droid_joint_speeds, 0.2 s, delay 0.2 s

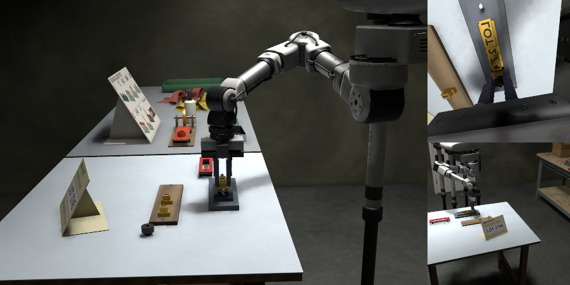R joints 95 108 -99 127 -81 72 139, 565 -206 60, 1 0 -100, -95 32 -1, 19. Torso joints 604. Base. Camera 1022 1054 506, -32 -92 -24, -94 33 -3

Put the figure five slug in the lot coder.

[0.03, 0.00, -0.01, -0.01, -0.01, -0.01, -0.04, 1.00, 0.000, 0.000, 0.000, 0.00]
